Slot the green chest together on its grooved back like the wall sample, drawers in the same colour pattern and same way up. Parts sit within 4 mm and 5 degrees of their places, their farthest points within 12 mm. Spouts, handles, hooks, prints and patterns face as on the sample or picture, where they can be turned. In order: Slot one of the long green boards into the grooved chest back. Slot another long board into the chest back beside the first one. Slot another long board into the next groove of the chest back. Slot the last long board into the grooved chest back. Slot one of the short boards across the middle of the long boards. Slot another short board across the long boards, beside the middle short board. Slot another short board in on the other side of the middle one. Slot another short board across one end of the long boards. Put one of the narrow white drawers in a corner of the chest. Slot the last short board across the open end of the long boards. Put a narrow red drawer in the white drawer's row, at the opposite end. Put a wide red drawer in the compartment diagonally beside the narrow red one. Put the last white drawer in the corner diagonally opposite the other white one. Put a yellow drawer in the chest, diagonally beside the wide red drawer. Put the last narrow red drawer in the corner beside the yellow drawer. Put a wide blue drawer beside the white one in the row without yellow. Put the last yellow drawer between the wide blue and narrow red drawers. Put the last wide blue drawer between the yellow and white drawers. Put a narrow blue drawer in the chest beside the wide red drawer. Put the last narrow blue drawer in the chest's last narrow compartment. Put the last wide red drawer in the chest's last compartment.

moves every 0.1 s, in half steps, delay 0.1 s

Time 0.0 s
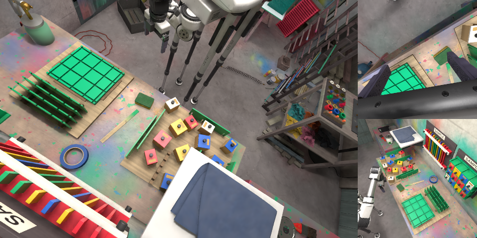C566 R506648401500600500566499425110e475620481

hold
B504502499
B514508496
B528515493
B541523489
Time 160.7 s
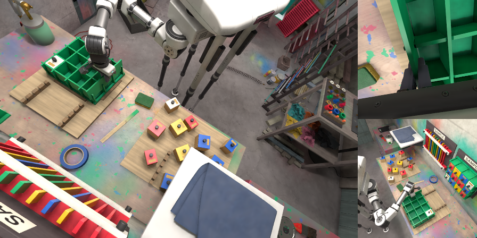C566 R450695371500600497414501550005e455646463

hold
R500518500
R502518501
R502522501
R502526501
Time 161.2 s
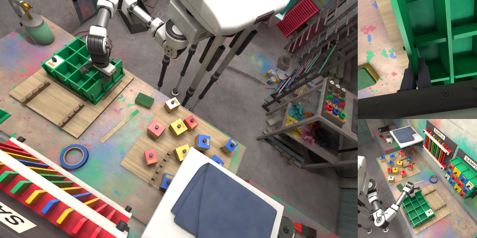C566 R450695371499600496414501550005e455646464

R502528501
hold
R500524500
hold
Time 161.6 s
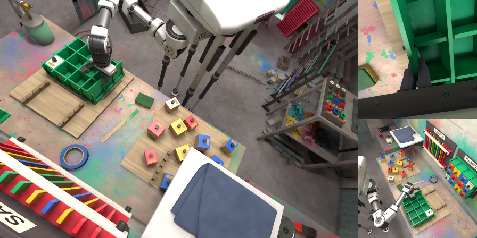C566 R450696371498600494414501550006e455647465

hold
R500514500
R500506500510500492515
R500502500
R500500500
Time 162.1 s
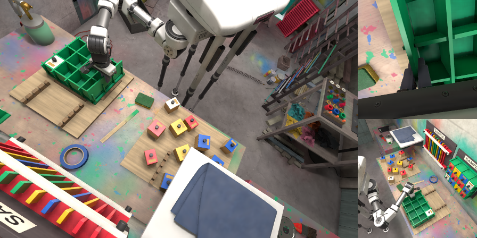C566 R450696371499600495414502550005e455647464

R500500500
R500498500506500497500
hold
hold
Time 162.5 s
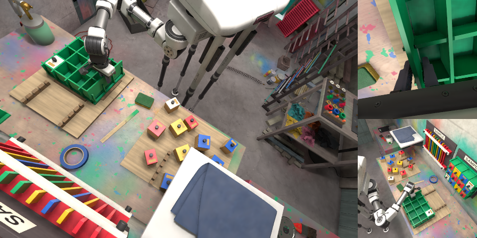C566 R450695371501600498414502550021e455646463

hold
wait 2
R500490500
R500478500
R500456500
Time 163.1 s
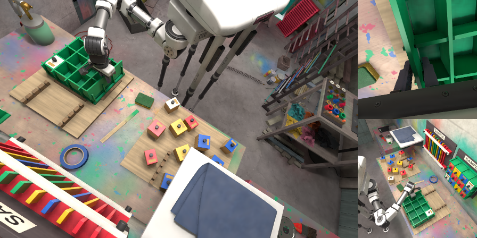C566 R450695371502600499414502550021e454645462

R500442500
R500438500
R499446497500500500480
R492464486
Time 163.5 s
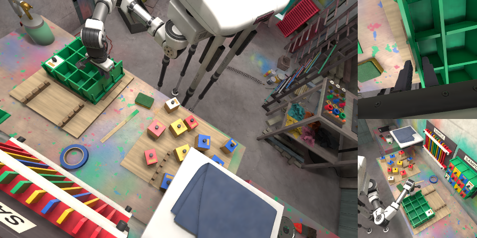C566 R450685371502600499414502550021e455640461

R482480471
R469494447
R458498429502498501500
R456500425
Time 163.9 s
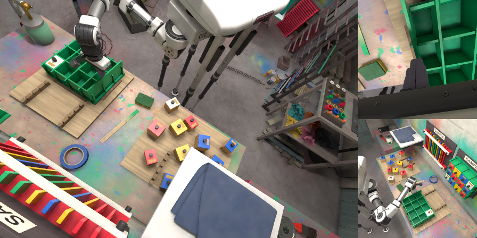C566 R447679366502600499414502551000e453637455

R459502432501500503500
R469502450
R480502467
R490510485
